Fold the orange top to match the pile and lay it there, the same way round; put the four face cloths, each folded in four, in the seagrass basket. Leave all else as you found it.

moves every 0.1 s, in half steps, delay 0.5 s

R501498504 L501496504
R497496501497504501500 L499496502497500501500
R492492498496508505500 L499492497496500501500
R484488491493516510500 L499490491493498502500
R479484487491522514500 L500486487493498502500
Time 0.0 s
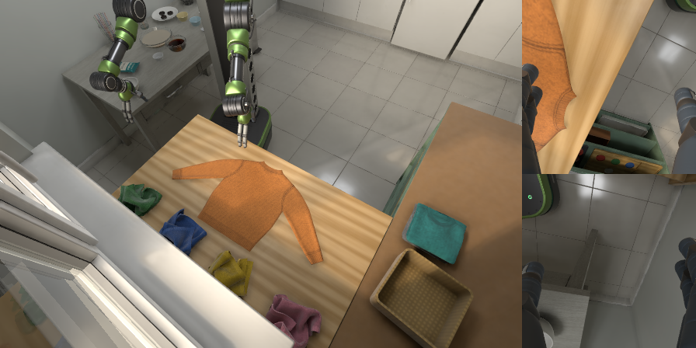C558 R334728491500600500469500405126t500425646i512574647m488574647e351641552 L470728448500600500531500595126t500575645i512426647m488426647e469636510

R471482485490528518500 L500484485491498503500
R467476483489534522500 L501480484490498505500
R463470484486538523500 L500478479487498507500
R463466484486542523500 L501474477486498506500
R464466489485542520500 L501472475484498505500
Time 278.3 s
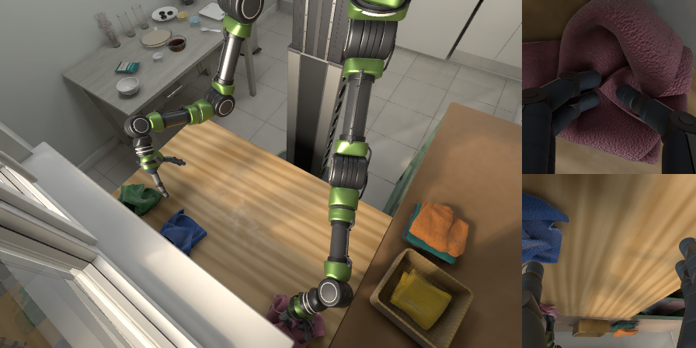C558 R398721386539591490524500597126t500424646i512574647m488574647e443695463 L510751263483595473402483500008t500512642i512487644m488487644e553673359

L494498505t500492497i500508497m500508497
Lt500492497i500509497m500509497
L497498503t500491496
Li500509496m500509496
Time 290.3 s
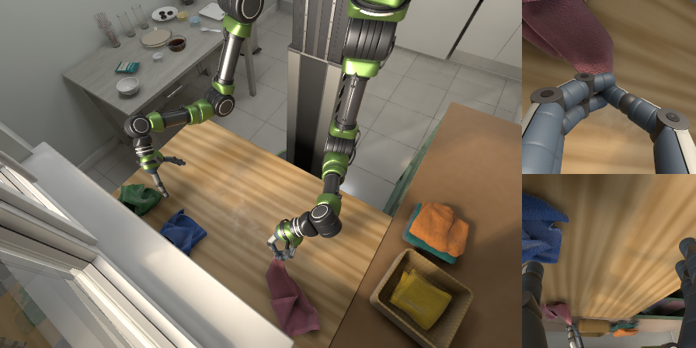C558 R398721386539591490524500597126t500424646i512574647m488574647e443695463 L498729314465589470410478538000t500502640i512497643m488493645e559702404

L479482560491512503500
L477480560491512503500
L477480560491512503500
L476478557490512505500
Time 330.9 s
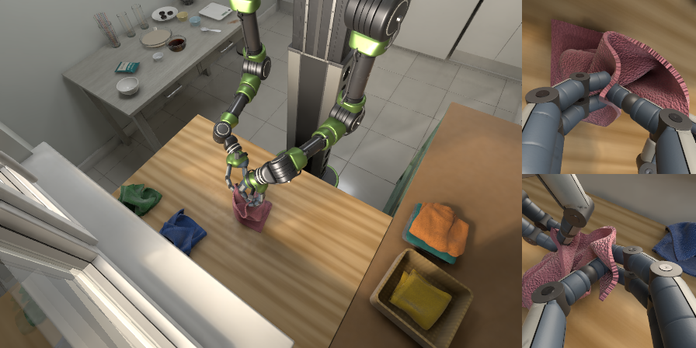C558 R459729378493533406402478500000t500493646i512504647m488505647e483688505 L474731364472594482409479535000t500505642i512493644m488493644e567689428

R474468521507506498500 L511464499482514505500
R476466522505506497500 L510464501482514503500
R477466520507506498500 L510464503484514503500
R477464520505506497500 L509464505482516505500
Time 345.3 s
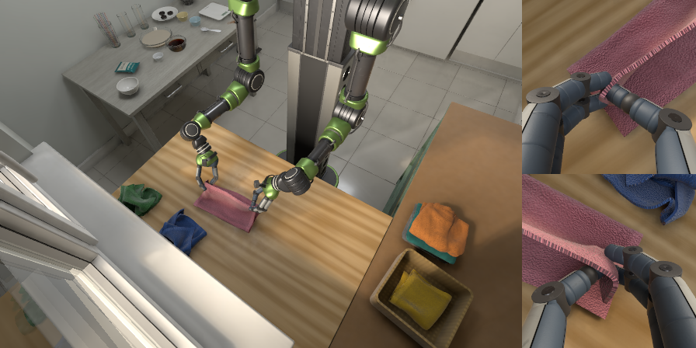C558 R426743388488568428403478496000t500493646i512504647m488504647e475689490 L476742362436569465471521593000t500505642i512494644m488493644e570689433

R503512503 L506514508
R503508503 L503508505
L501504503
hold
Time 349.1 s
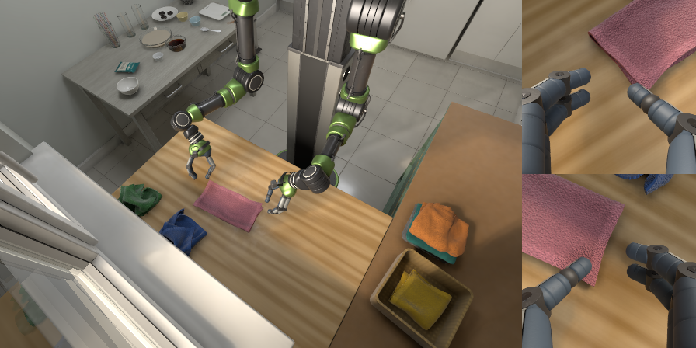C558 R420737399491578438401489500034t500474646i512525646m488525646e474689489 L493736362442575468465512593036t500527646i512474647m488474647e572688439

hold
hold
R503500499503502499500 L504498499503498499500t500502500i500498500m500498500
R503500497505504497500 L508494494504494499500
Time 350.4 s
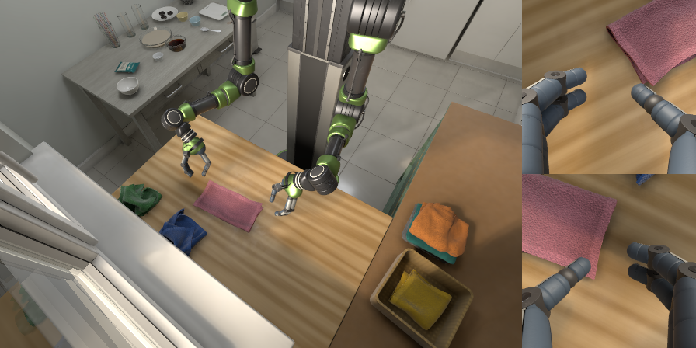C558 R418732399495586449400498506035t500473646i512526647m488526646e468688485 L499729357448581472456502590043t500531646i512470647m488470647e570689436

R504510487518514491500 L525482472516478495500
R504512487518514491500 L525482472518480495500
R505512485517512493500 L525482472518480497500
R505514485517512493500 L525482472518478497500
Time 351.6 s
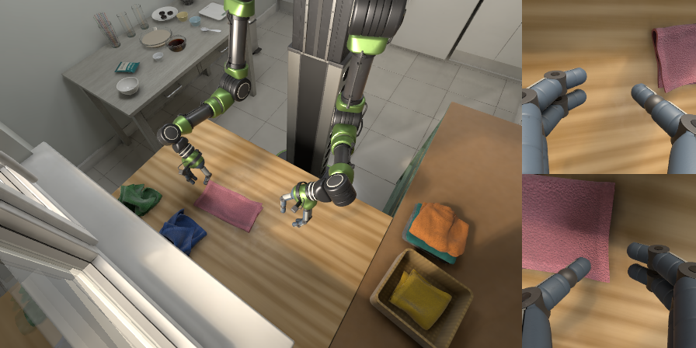C558 R419738392500597478404506529035t500473646i512526647m488526646e461686474 L511721343462591481427483566043t500531646i512470647m488470647e566689425

R504540487512510495500 L518486483511484497500
R503534490509508497500 L516488484509488499500
R502528494508506496500 L512490487507492498500
R501518496 L508494494504494499500
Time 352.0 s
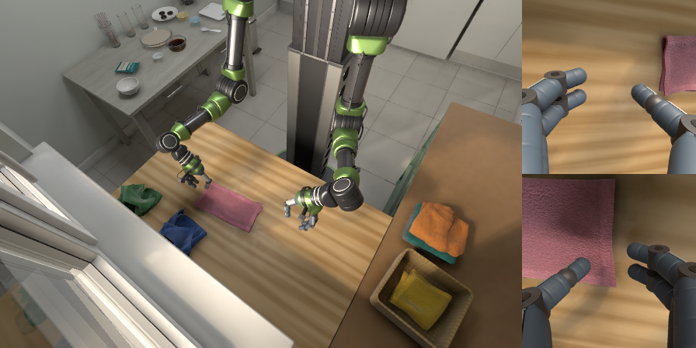C558 R420742390504599487407508536035t500473646i512526647m488526646e457685469 L516719338466593486419479554043t500531646i512470647m488470647e565689420

hold
hold
R501498503 L501498503500500500500
hold
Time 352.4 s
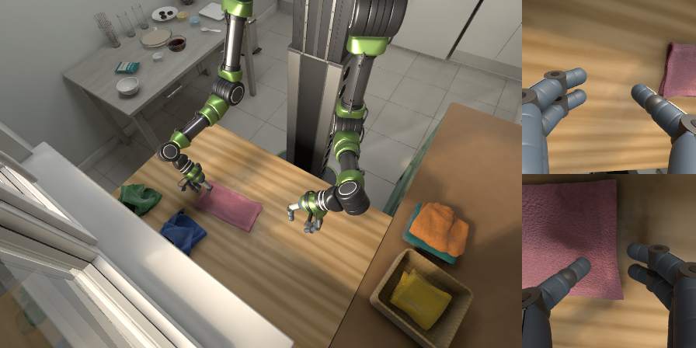C558 R421749387507600495410508542035t500473646i512526647m488526646e455683465 L519716335469595490414476545043t500531646i512470647m488470647e565688416

hold
R501500503
R501502503
R501504503
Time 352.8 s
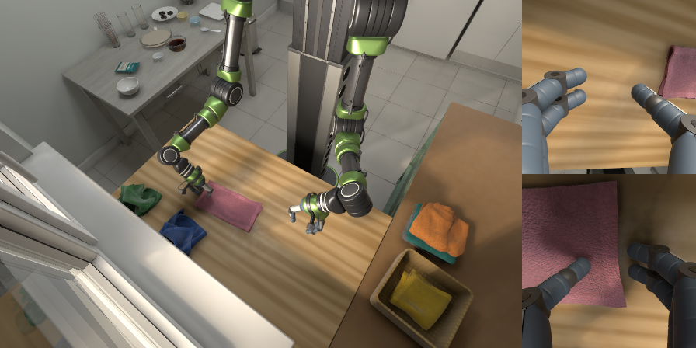C558 R421751387508600496410509543035t500473646i512526647m488526646e453682463 L520716334470595491412476542043t500531646i512470647m488470647e565688415

R501506503
R502506501
R502506501
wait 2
R499502502t500499500
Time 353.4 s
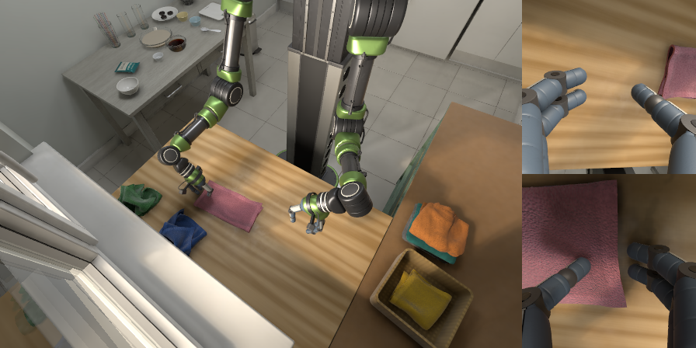C558 R421752387508600496410509543035t500473646i512526647m488526646e454682463 L520716334470595492413476542043t500531646i512470647m488470647e565688414

hold
R502504501t500502500i500499500m500499500
Rt500507498i500495499m500495499
R506504500t500513497i500491498m500491498
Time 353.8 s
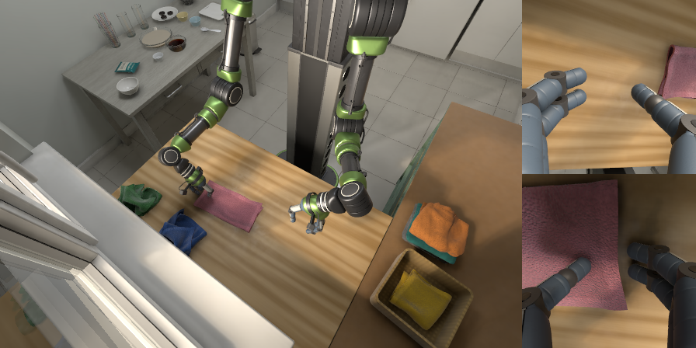C558 R421753387508600496410509543035t500474645i512526646m488526646e453682463 L520716334470595491413476542043t500531646i512470647m488470647e565688414

R506502500t500519493i500486496m500486496
R507500498t500517494i500487496m500487496
R506500500t500516494i500487496m500487496
R507502498i500490497m500490497
R506502500t500508498i500492498m500491498
R507502498t500509497i500491498m500491498
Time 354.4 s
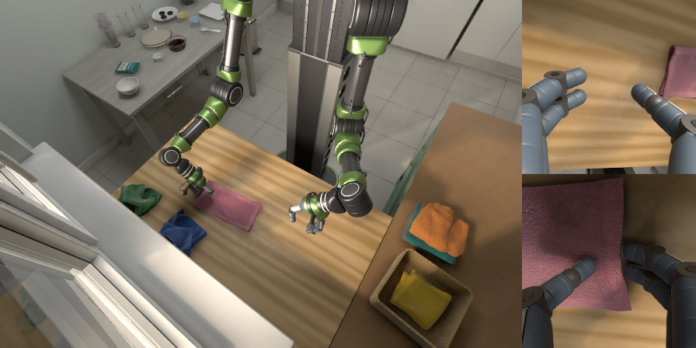C558 R421753386508600496410509543022t500481643i512520645m488520645e453682463 L520716334470595491413476542043t500531646i512470647m488470647e565688414

R506502500m500490497
R509504499t500510496i500490497
Rt500511495i500489496m500489496
R509504499
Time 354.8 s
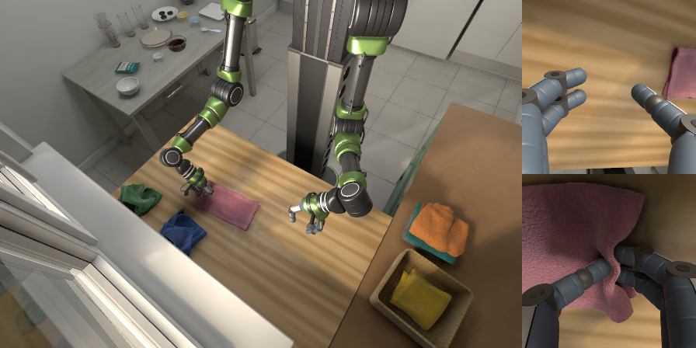C558 R422753386508600496410509543001t500493640i512511643m488511643e454682463 L520716334470595491413476542043t500531646i512470647m488470647e565688414

R508504500
R509504499
R509504499
hold
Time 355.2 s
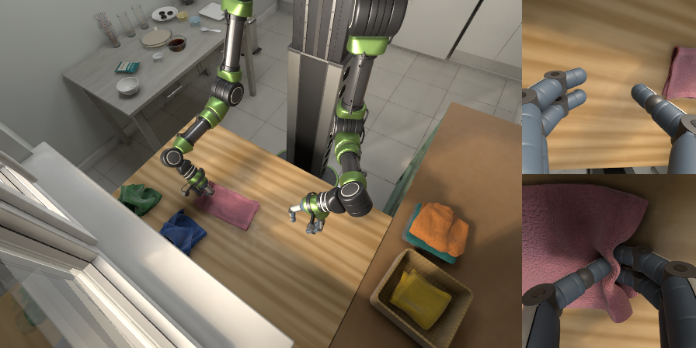C558 R423753385508600496410509543000t500493641i512510644m488511644e454682463 L520716334470595491413476542043t500531646i512470647m488470647e565688414

hold
hold
hold
hold
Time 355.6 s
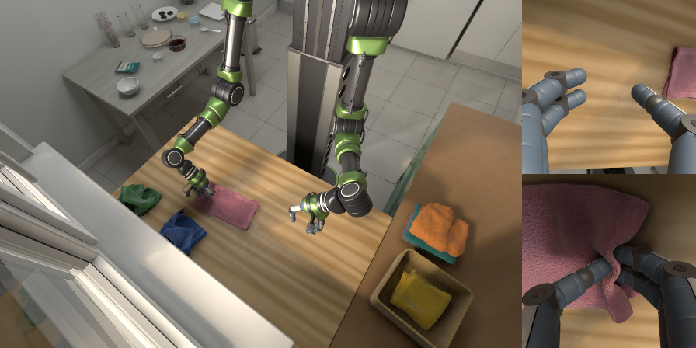C558 R424753385508600496410509543000t500493641i512510644m488511644e455682463 L520716334470595491413476542043t500531646i512470647m488470647e565688414

hold
R506486500503500505500
R511472497504500508500
R516460495505500510500
R519456493505500510500t500512495i500489496m500489496
R521456492505500510500
R522458490505500510500
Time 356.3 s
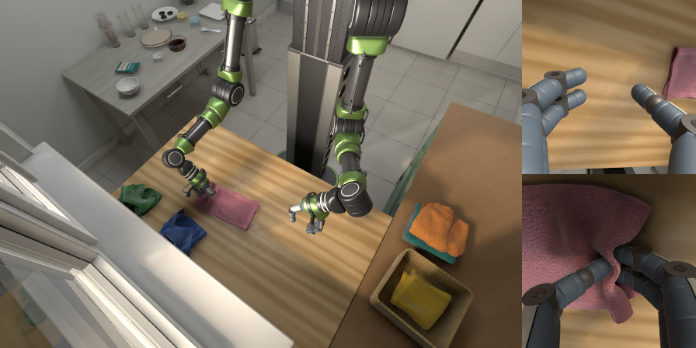C558 R425753385508600496410509543000t500493641i512510644m488511644e455682463 L520716334470595491413476542043t500531646i512470647m488470647e565688414

R524460489505500510500t500513494i500488495m500488495
R526462489505500510500
R529466488505500510500m500487495
R529468486503500509500
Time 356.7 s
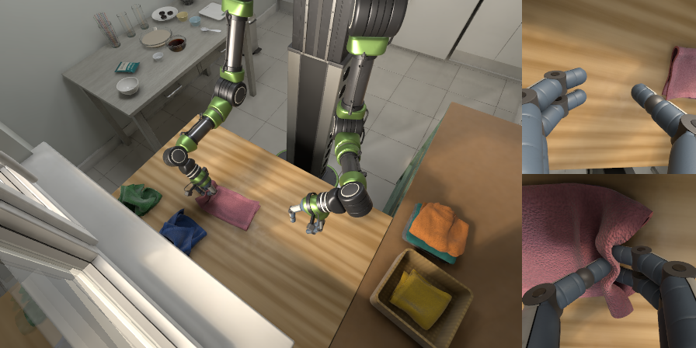C558 R427747383502600499410502543000t500493641i512510644m488510644e457683463 L520716334470595492413476542043t500531646i512470647m488470647e565688414

R533470483503500509500i500487495
R533472483503500511500
R537474482505500510500
R537476482505500510500
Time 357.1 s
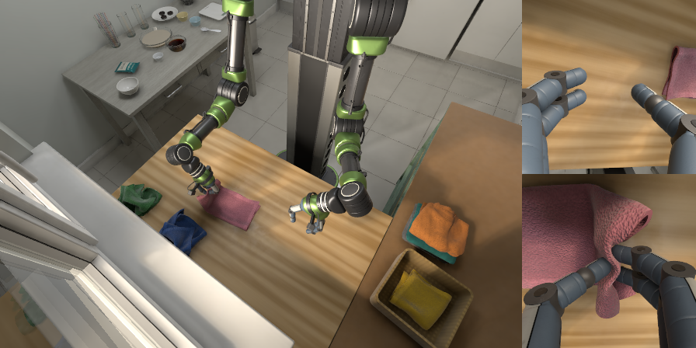C558 R431741382496600502410496543000t500493641i512510645m488510644e460683463 L520716334470595492413476542043t500531646i512470647m488470647e565688414

R540480481505500510500t500514493i500487494
R540484481505500510500
R540488481505500512500
R540490481505500510500
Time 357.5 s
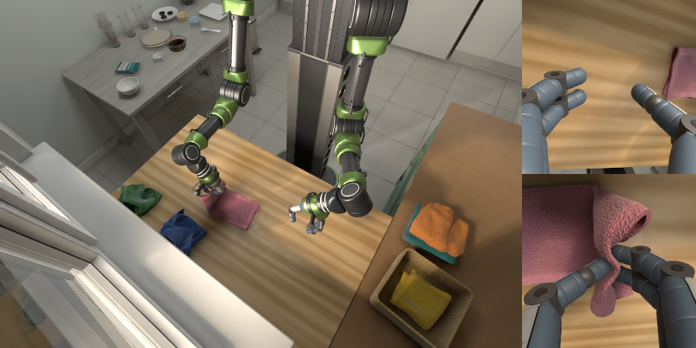C558 R436736379490599505410489543000t500493642i512509645m488510645e462683462 L520716334470595492413476542043t500531646i512470647m488470647e565688414

R540494481505500512500
R540496481503500509500m500487494
R540500481503500509500
R540504481503500509500
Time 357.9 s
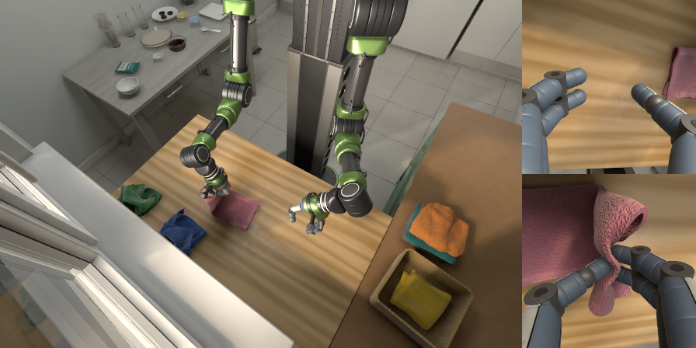C558 R442733375484598508411482543000t500493642i512509645m488510645e464683460 L520716334470595492413476542043t500531646i512470647m488470647e565688414

R540506481505500510500
R540510481505500512500
R537512482505500510500
R535516484503500509500
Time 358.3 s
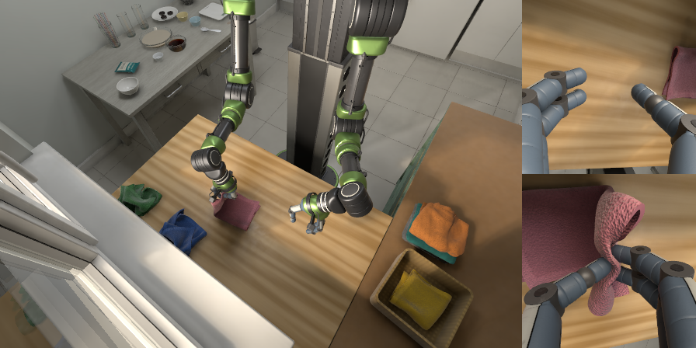C558 R449732372478597511413476542000t500494642i512509645m488510645e467682457 L520716334470595492413476542043t500531646i512470647m488470647e565688414

R532520485503500509500
R532522485503500509500 L499498502
R529526486505500512500
R529528488505500510500
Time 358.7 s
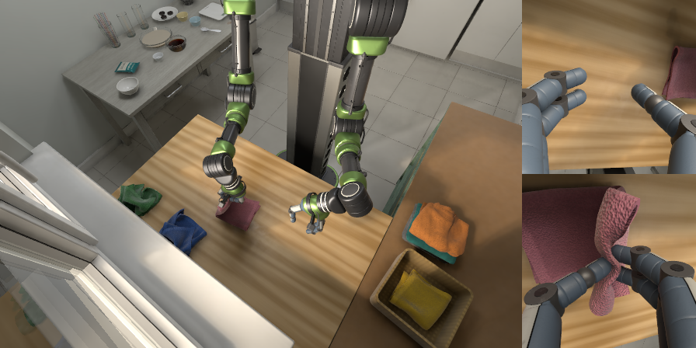C558 R455734368472595514414469541000t500494642i512509645m488510645e469681453 L520716334470595492413476542043t500531646i512470647m488470647e565688414

R526530489505500512500
R524532491503500509500
R521534492503500509500
R519536491503500509500
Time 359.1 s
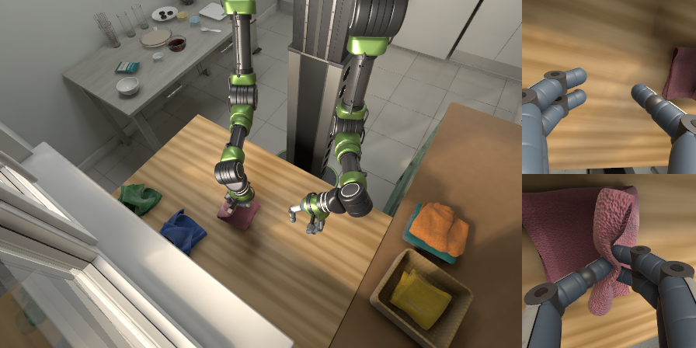C558 R460737365467593516416463541000t500494642i512509645m488510645e472680450 L520716334470595492413476542043t500531646i512470647m488470647e565688414

R516538495505500510500
R514538496505500510500
R507526498
R504514501501498504500
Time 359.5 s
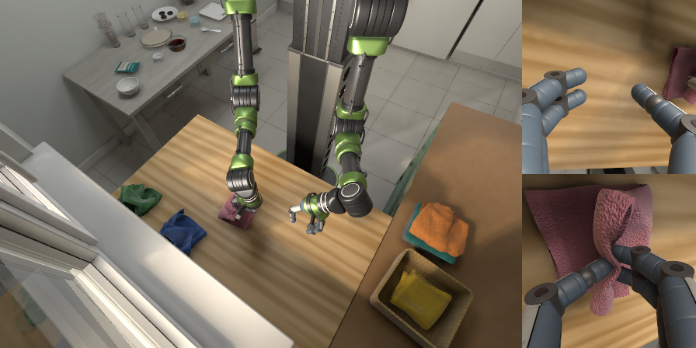C558 R465742363461590519419457539000t500494641i512509645m488510645e474678446 L520716334470595492413476542043t500531646i512470647m488470647e565688414

Rm500486494
hold
hold
hold
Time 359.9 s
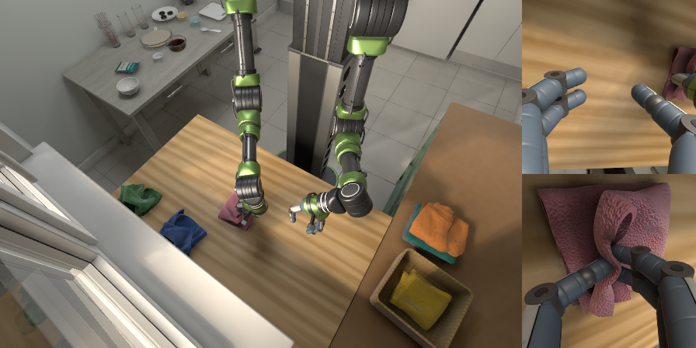C558 R467749362456587522422451538000t500494641i512509645m488510645e476675442 L520716334470595492413476542043t500531646i512470647m488470647e565688414

hold
hold
R497500501
hold
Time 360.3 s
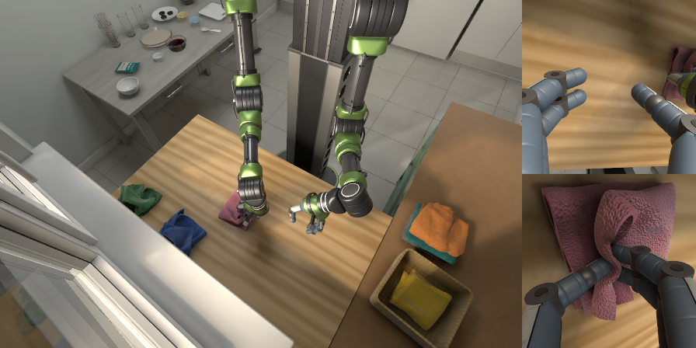C558 R467750362455586522422450537000t500494641i512509645m488510645e477674441 L520716334470595492413476542043t500531646i512470647m488470647e565688414

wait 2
R502494501493500487500t500513494
R506490500487500475500t500507497i500492496m500491496
R506490500485500468500t500497502i500501500m500500499
R506492500486500471500t500489503i500507501m500506501
R507496498489500476500t500485504i500510502m500509502
R509498499490500478500t500487503i500508501
R511500497491500482500i500506500m500509501
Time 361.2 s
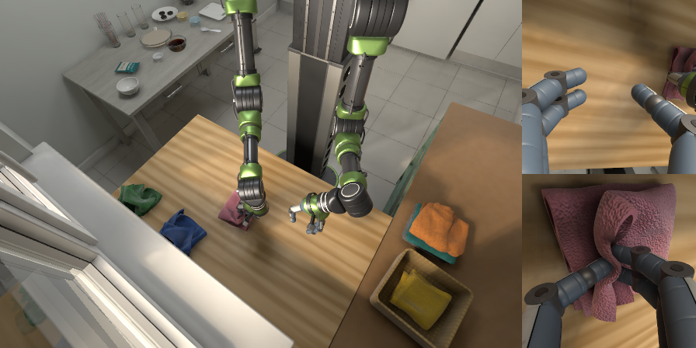C558 R467750361456587521421451537000t500494641i512509645m488510645e477675441 L520716334470595492413476542043t500531646i512470647m488470647e565688414

R514500496492500485500m500507500
R516500495495502490500t500499500i500502500m500506500
R517500493496500492500t500499500
R519498493497500495500
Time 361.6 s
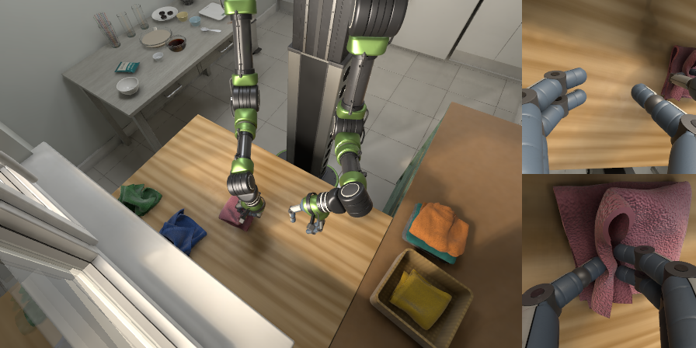C558 R469749361471595514415468541012t500485644i512515646m488515646e474677446 L520716334470595492413476542043t500531646i512470647m488470647e565688414

R519496493496500492500
R519494493496500492500m500499500
R519492493496500492500m500498500
R516490495m500497500
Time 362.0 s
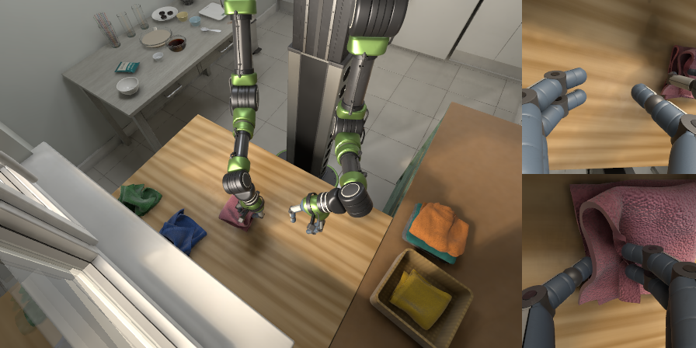C558 R471749359480597510412478542027t500478646i512521646m488524647e473678447 L520716334470595492413476542043t500531646i512470647m488470647e565688414

R516484495m500497500
R514478496
R511472497m500498500
R504474501498500499500
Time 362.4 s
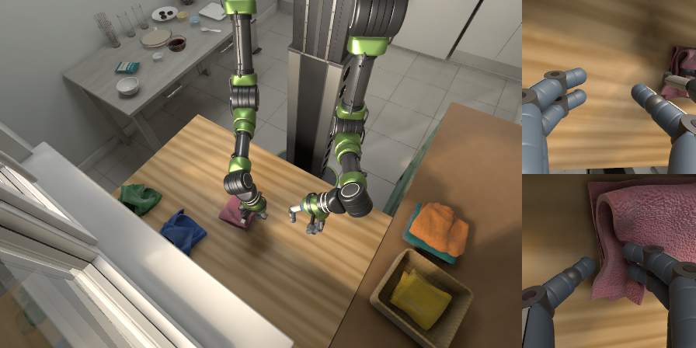C558 R475749358484598508411482543029t500478646i512521647m488526647e473678447 L520716334470595492413476542043t500531646i512470647m488470647e565688414

R496474505497500497500i500501500m500500499
R489476509495502496500
R482470511493502496500t500499500m500501500
R479470512491502495500
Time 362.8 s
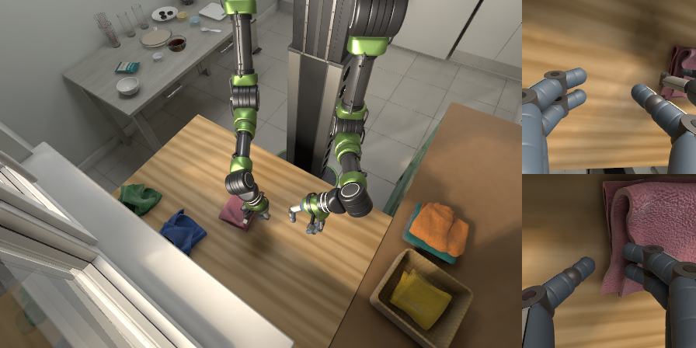C558 R477747357485599507411484543027t500478646i512521647m488522647e474678446 L520716334470595492413476542043t500531646i512470647m488470647e565688414

R479468514491502495500i500501500
R479468514490502497500
R481468515490502497500
R482470511492502498500
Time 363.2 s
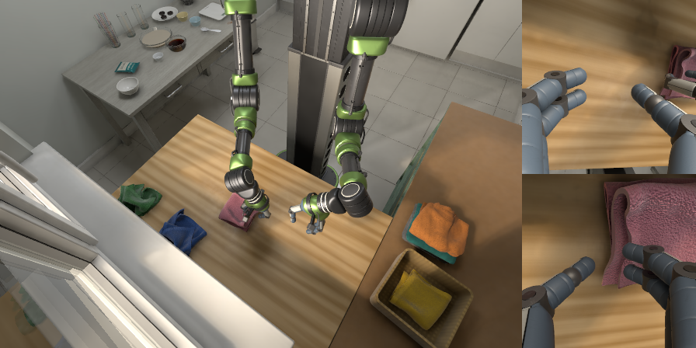C558 R478742357486599506411485543027t500478646i512522647m488521646e474678447 L520716334470595492413476542043t500531646i512470647m488470647e565688414

R486476510495502496500
R492484506
hold
hold
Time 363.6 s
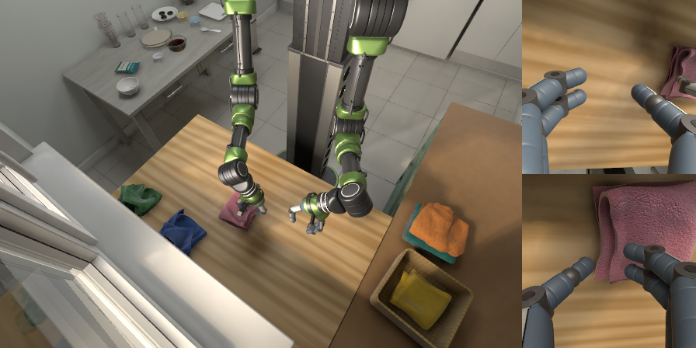C558 R474738358489599501411490545029t500477646i512522647m488523647e472681452 L520716334470595492413476542043t500531646i512470647m488470647e565688414

hold
R490496505497500501500t500502500 L494498506501500498500
R481492509t500505498i500497499m500497499 L484500510
R469488511495500503500t500502500i500497500m500498500 L477500514499500496500
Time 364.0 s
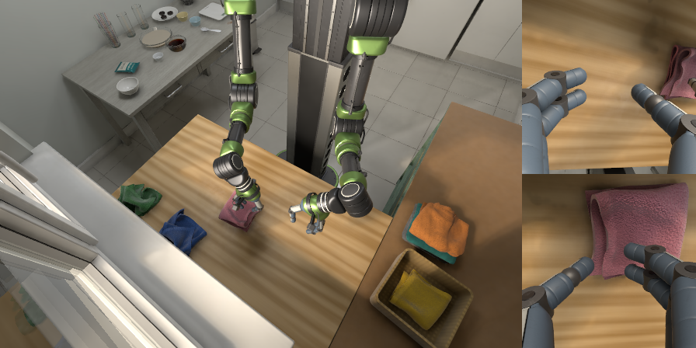C558 R472733360491600497412493546029t500477646i512523647m488523647e472682455 L520716334470595492413476542043t500531646i512470647m488470647e565688414

R462486513495502503500t500505498i500496499m500496499 L469500518499500496500
R453484517493502502500t500499500i500499500m500499500 L464502520498500493500
R446484519492502504500t500499500 L457502522500500492500
R439482521491502503500 L452504525499500491500
R435484521490502505500 L447506527500500492500
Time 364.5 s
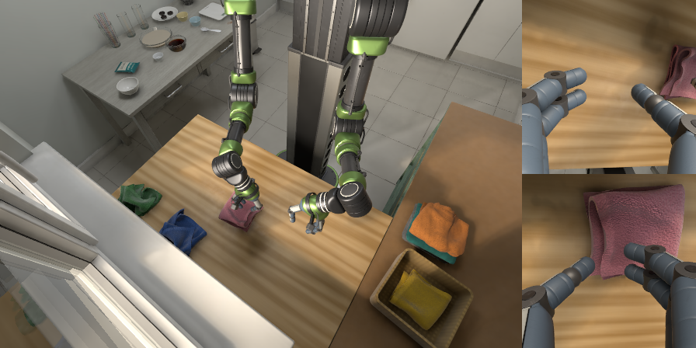C558 R471733360490599496412493546027t500478646i512522647m488522647e471682456 L519716334470595492412476542043t500531646i512470647m488470647e564688414

R432486523490502505500 L444508531499500491500
R432488523490502505500 L442510532499502489500
R432490523491502503500 L442512532499502489500
R432492523490502505500 L442512530499502489500
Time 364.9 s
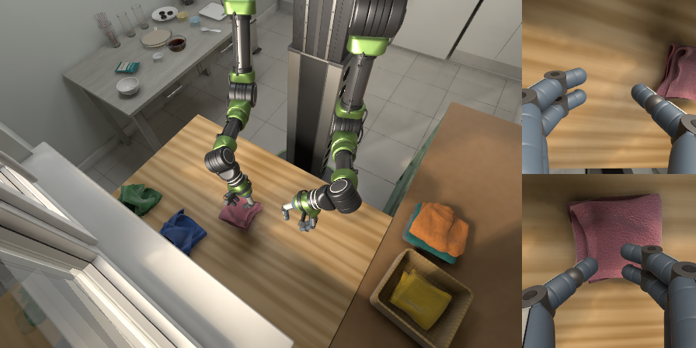C558 R463730362489599493412494547022t500480645i512520646m488520646e470683459 L513716337474596491412479542043t500531646i512470647m488470647e564688416

R433492521490502505500 L442514530500500492500
R434494523490502505500 L442514530499500491500
R434496523491502503500 L444514531499500489500
R434498523490502505500 L444514531499500489500
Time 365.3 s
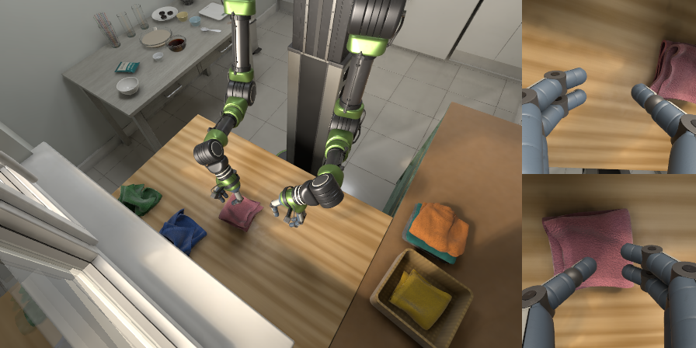C558 R452728365486598488413494549023t500479645i512520646m488520646e468684463 L505718341479597491411485542043t500531646i512470647m488470647e562688417

R434500523490502505500 L445516529501500490500
R434502523490504505500 L445518529500500492500
R436506524491504503500 L447518529499500491500
R436510524491504503500 L447518529499500491500
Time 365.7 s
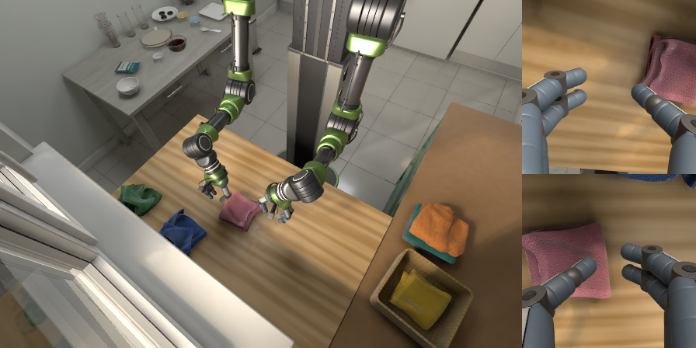C558 R441727368484597482413495550023t500479645i512520646m488520646e466685467 L495720346485599491410490543043t500531646i512470647m488470647e560688417

R436514522490502505500 L447518529499500489500
R435516521490502505500 L447518529499502489500
R435518521490502505500 L446520531499502489500
R436520524490502505500 L446520531499500489500
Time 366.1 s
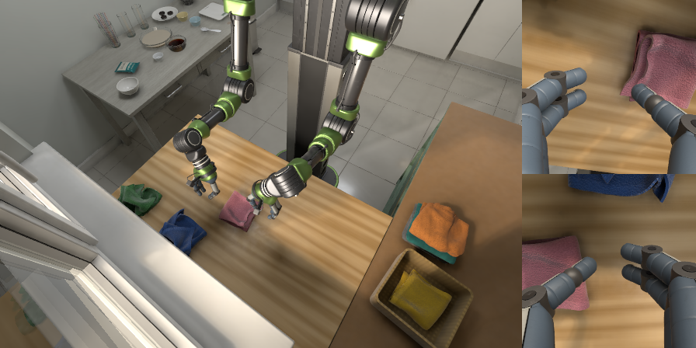C558 R430727372481595477414496551023t500479645i512520646m488520646e465686470 L486723351491599491410496543043t500531646i512470647m488470647e557688416

R436524522490502505500 L444522533501500490500
R438526523490502505500 L441522534501500490500
R440528523492502504500 L439524533499500489500
R443528520492502504500 L439526535499500489500
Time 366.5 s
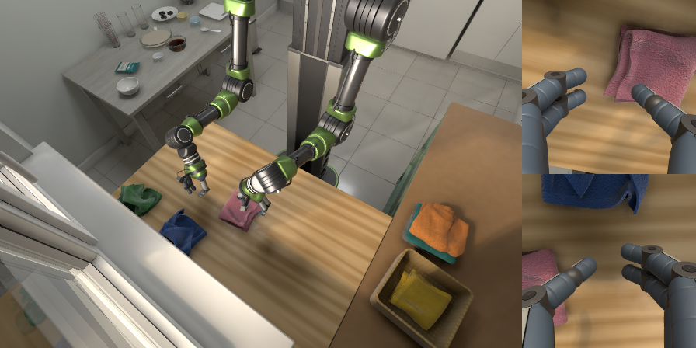C558 R419729375479594472415497553023t500479645i512520646m488520646e463686472 L477727355498600491410502543043t500531646i512470647m488470647e553687414

R448526517492502504500 L441528534499502489500
R457524516492502504500 L443530535499502489500
R466518514 L448532532499502489500
R473514512497502503500 L454534527499500489500
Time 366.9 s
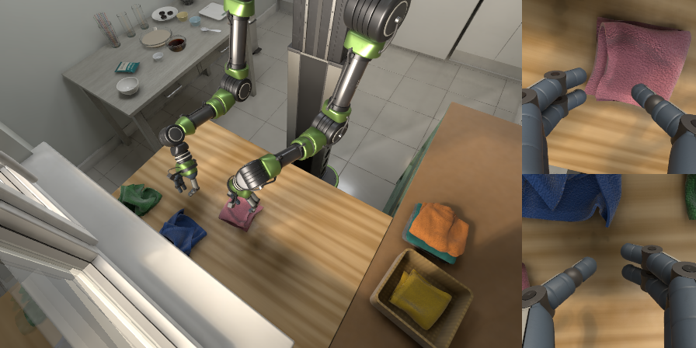C558 R408733379476591467416498554023t500479645i512520646m488520646e461686474 L468730361504599491410508543043t500531646i512470647m488470647e548686413

R485508508 L461536523501500490500
R494504505 L471538518501500490500
L479538512500500492500
R502500501 L489538509
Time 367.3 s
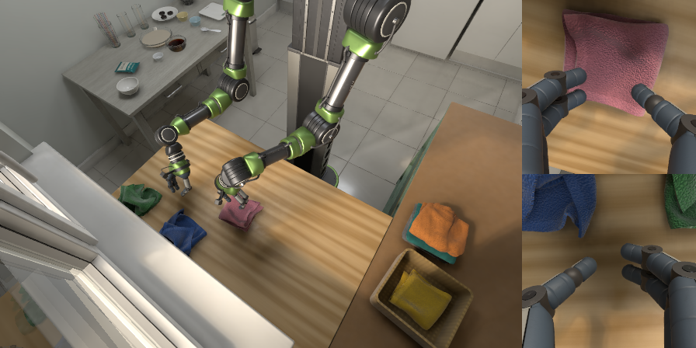C558 R399738382474589463416499555023t500479645i512520646m488520646e459686474 L457735366511599490411514544043t500531646i512470647m488470647e540683411

L494536505499500497500
L501534504
L501530503
L502526501
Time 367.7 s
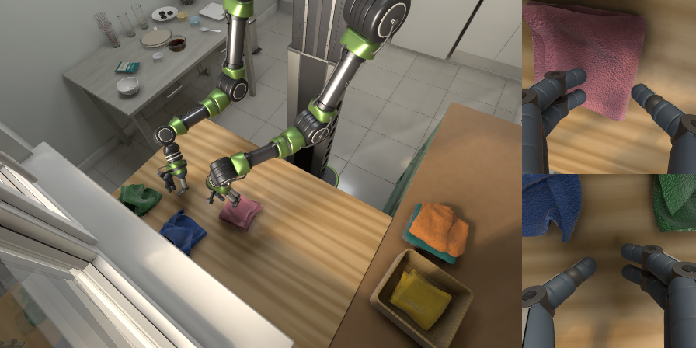C558 R395740383473588462417498555023t500479645i512520646m488520646e458686474 L450741370518598490412520544043t500531646i512470647m488470647e532680409

L502516501
hold
hold
Li500500499
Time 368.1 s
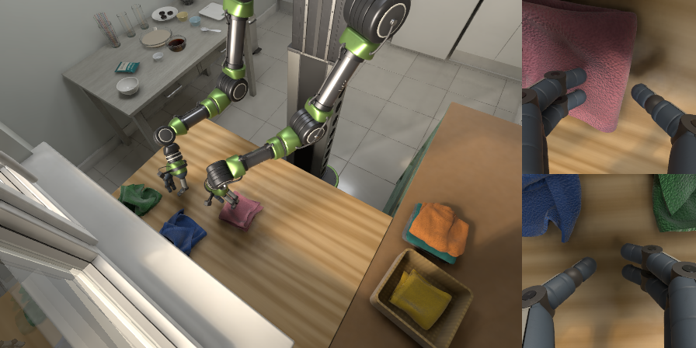C558 R395740383473588462417498555023t500479645i512520646m488520646e458686474 L449748371521597490413523544043t500531646i512470647m488470647e529679409

L502500501
Lm500500499
hold
hold
